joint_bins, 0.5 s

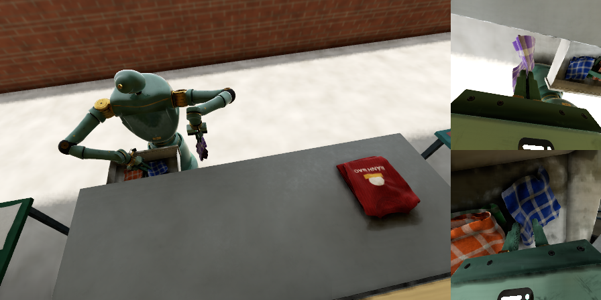R joints 92 47 -112 127 -127 45 -107, 386 -70 714, 0 55 -84, -1 84 55, 26. L joints 136 72 -99 125 152 -125 97, 420 318 970, 0 0 -100, -1 -100 0, 3. Torso joints 184. Base. Camera 1302 377 1955, -62 7 -78, 16 99 -4

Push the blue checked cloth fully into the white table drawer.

179 114 131 148 145 200 131 89 128 128 128 128 128 128 128 1 128 128 128 128
